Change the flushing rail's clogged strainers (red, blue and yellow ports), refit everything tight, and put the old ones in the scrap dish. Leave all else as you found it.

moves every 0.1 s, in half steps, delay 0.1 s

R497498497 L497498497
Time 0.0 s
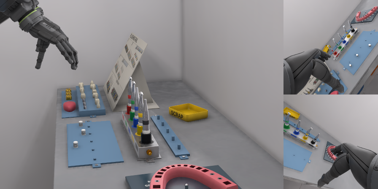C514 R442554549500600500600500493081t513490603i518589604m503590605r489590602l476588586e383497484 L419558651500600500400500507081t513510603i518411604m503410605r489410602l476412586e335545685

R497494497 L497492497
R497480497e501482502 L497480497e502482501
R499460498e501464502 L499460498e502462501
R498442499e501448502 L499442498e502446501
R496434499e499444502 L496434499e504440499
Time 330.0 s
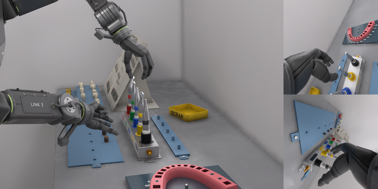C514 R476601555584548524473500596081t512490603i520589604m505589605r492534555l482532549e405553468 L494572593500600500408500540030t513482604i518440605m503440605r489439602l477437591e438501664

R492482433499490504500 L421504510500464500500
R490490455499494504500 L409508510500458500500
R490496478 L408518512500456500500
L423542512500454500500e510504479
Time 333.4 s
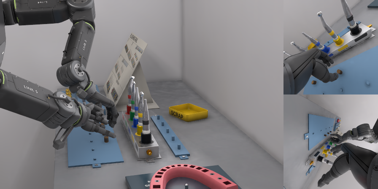C514 R474599543582550528468500595081t512490603i520589604m505590605r492534555l482532550e404535464 L467613599500600500409500459030t513482604i518440605m503440605r489439602l477437591e447523650

L493500529500492500500 B499501484
L493498531500492500500 B499500482
R496498501 L494498533500490500500e497492520 B500501480
L496498538500490500500 B500501479
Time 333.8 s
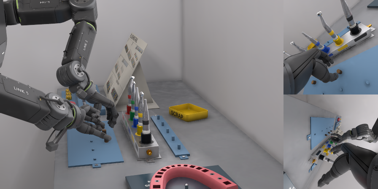C514 R471599538583550524472500596081t512490603i520589604m505590605r492534555l482532550e398534462 L467613599500600500409500459030t513482604i518440605m503440605r489439602l477437591e449523649

L494498542500488500500 B500501478
L494500546500488500500 B499500477
L493498544500488498500 B499501476
L492498544502488498500 B500501475
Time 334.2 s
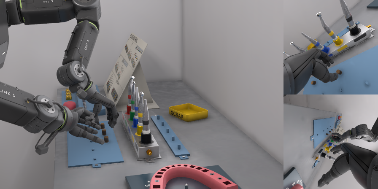C514 R468599532584550519479500598081t512490603i520589604m505590605r492534555l482532550e390534460 L467613599499600500409499459030t513482604i518440605m503440605r489439602l477437591e452522648

L492498546502488500500 B500501475
L495500546500488500500e496496524 B499501475
L494500546500488500500e496494526 B499501475
L493500546500488500500e496492526 B500501476
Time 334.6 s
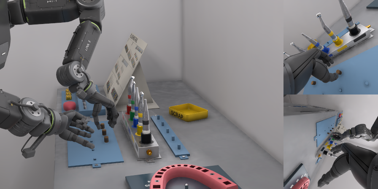C514 R463599525585550513486500599081t512490603i520589604m505590605r492534555l482532550e380535459 L467613599500600500409500460030t513482604i518440605m503440605r489439602l477437591e455522647

L492498544500488500500 B500501477
L494500542500488500500 B499501478
L495500540500488500500 B499500479
L493498537500490500500 B500500480
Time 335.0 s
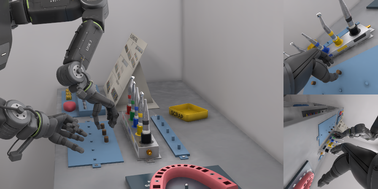C514 R459599518586550507492500600081t512490603i520589604m505590605r492534555l482532550e371535458 L467613599500600500409500460030t513482604i518440605m503440605r489439602l477437591e459521645

L495498533500490500500 B500501482
L495500531500492500500 B500501484
L496500529500492500500e498496514 B499500486
L495500525e499490508 B500500488
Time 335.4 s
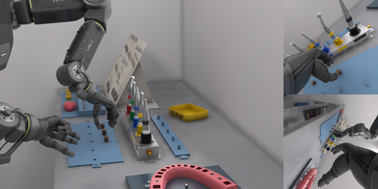C514 R455599513586550502498500600081t512490603i520589604m505590605r492534555l482532550e364535458 L467613599500600500409500459030t513482604i518440605m503440605r489439602l477437591e461521644

L497498519500494500500e499492506 B500501490
L496498515 B500501493
L498500512 B499500496
hold
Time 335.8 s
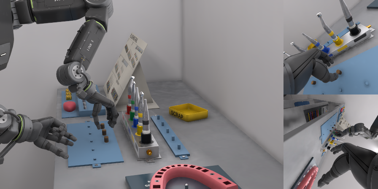C514 R452599510586550500501500600081t512490603i520589604m505590605r492534555l482532550e361534458 L467613599500600500409500459030t513482604i518440605m503440605r489439602l477437591e463520643

hold
hold
hold
hold
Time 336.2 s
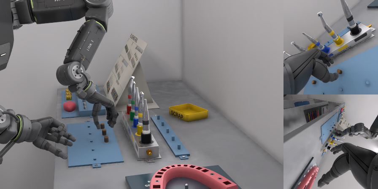C514 R452599510586550499501500600081t512490603i520589604m505590605r492534555l482532550e360534458 L467613599500600500409500459030t513482604i518440605m503440605r489439602l477437591e462520643

L499514504
L499528506
L499540506
L499542506t500498500i500502500m500502500r500503500l500502500
L499540504t500496500m500501500
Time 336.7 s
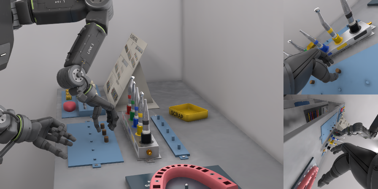C514 R452599510586550499501500600081t512490603i520589604m505590605r492534555l482532550e360534458 L467617600500600500409500459030t513482604i518440605m503440605r489439602l477437591e463523643

L498534502t500498500m500502500r500502500
L498522502t500497500i500502500
Lt500501500i500501500
L498504502
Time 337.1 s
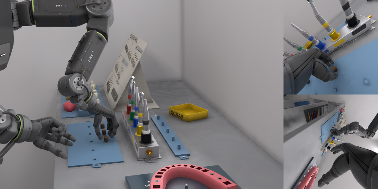C514 R452599510586550499501500600081t512490603i520589604m505590605r492534555l482532550e360534458 L467623600500600500409500459025t513479604i518442605m503441605r489441602l477439591e463528642

Lt500498500i500503500m500503500r500503500l500503500e501496494
Lt500496500i500505500m500505500r500505500l500505500
Li500505500m500505500r500505500l500505500
Lt500496500i500505500m500505500r500505500l500505500
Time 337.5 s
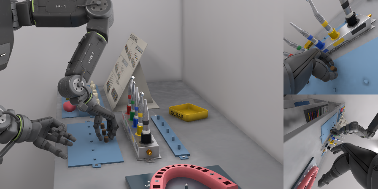C514 R452599510586550499501500600081t512490603i520589604m505590605r492534555l482532550e360534458 L467623600500600500409500459021t513478604i518445605m503444605r489444602l477442591e463528641

Lt500496500i500505500m500505500r500505500l500505500
Lt500496500i500505500m500505500r500505500l500505500
Lt500496500i500506500m500505500r500506500l500505500
Lt500501500i500501500m500505500r500506500l500505500
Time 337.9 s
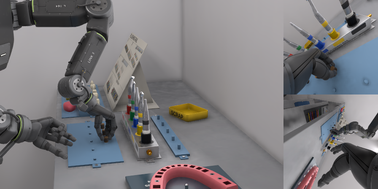C514 R452599510586550499501500600081t512490603i520589604m505590605r492534555l482532550e360534458 L467623600500600500409500459011t513474605i518450606m503450605r489450602l477448592e463528641

Lt500501500m500505500r500506500l500505500
Lt500498499i500501499m500502499r500505500l500505500
Lt500491498i499506498m500500499r500504500l500505500
Lt501490497
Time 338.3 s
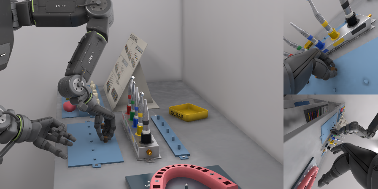C514 R452599510586550499501500600081t512490603i520589604m505590605r492534555l482532550e360534458 L467623600500600500409500459009t513475605i518452606m503454606r489457603l476454592e463527641

L498494502t501491498m501501499
L498474502t501493498m501502499
L501448506
L502422512i500506498m500503499e495436527
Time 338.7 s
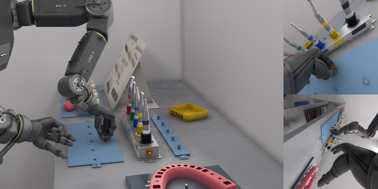C514 R452599510586550499501500600081t512490603i520589604m505590605r492534555l482532550e360535458 L467622600500600500409500459007t513472604i517452606m503453605r489459603l476457592e463527641

L506402521500502500500e487408533
L510384533500504500500t501492498i500507498e476380539
L516372544500506500500t501491498e461372559
L517364550500508500500t501490498e448378578
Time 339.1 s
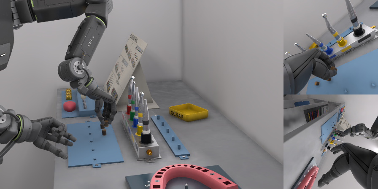C514 R452599510586550499501500600081t512490603i520589604m505590605r492534555l482532550e360535458 L468608602500600500408500460007t513473604i518452606m503453605r489459603l476457592e461514646

L519364554500508500500e435392594
L530370560500510500500e424410604
L546382565500510500500t501491497m500503498e422440613
L567406574500512500500e427472616
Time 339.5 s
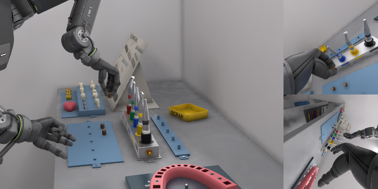C514 R452599510586550500501500600081t512490603i520589604m505590605r492534555l482532550e360535458 L472586611500600500407500464007t513472605i518453606m503453606r489459603l476457592e452495661

L589432580500512500500e438512614
L606462585500514500500e455550605
L614484588500514500500e469578593
L619496591502514498500e479590577
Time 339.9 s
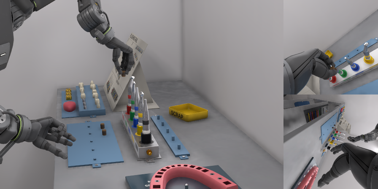C514 R452599510586550499501500600081t512490603i520589604m505590605r492534555l482532550e360535458 L485573622499600499404499470007t513472604i518453606m503453605r489459603l476457592e441494680

L619504591502514498500e487590557
L619512589502512498500e496582537
L616526586500510498500e505564517
L613544580500508498500e518560499
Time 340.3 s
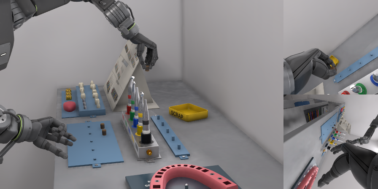C514 R452599511586550499501500600081t512490603i520589604m505590605r492534555l482532550e360534458 L505573636499600500402499478007t513472604i518453606m503453605r489459603l476457592e439508691

L608564573500508498500e528556485
L600584564
L593600555
L585612548
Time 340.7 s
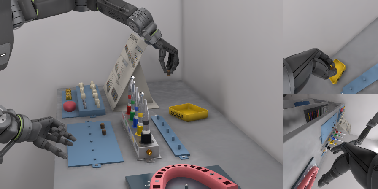C514 R452599511586550499501500600081t512490603i520589604m505590605r492534555l482532550e360534458 L523582648499600499402499483007t513472604i518453606m503453605r489459603l476457592e442517689

L578616543
L573616538i499508497m501503499
L567610535502500498500
L555592527
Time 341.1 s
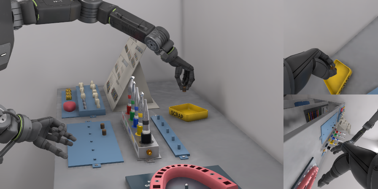C514 R452599511586550499501500600081t512490603i520589604m505590605r492534555l482532550e360534458 L537600656499600499401499483007t513472604i518453606m503453605r489459603l476457592e450527681

L542572521
L524544510
hold
hold
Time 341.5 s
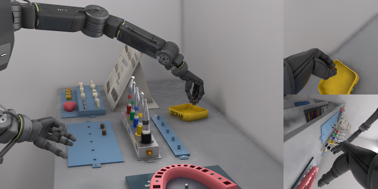C514 R452599511586550499501500600081t512490603i520589604m505590605r492534555l482532550e360534458 L546612660499600500401499483007t512472604i518453606m504453605r489459603l476457592e455538671

hold
hold
hold
hold
hold
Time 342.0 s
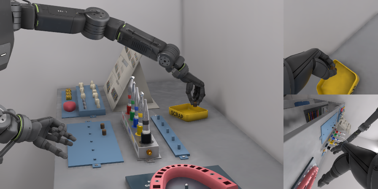C514 R452599511586550499501500600081t512490603i520589604m505590605r492534555l482532550e360534458 L546614660500600500401500483007t512472604i518453606m504453605r489459603l476457592e455539670

L496500499
L495500497
hold
Lt502491497m500503499
hold
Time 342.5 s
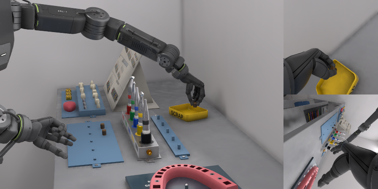C514 R452599511586550499501500600081t512490603i520589604m505590605r492534555l482532550e360534458 L546614660500600500401500483007t512472604i518453606m504453605r489459603l476457592e455539670

L498498500
Lt502492498i499507498m500502499
L496508501t502494498i499506498
L494524499e504512485
